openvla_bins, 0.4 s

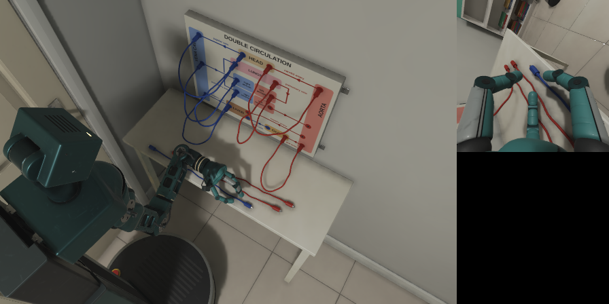R 29 155 1309, 70 67 25, -46 14 88, 42, tips 0 -30 152, 25 15 153, -25 15 153. Base. Camera 1262, -2 -50 -87

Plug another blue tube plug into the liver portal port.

132 132 131 128 128 128 68 128 130 128 126 127 128 130 127 128 128 128 128
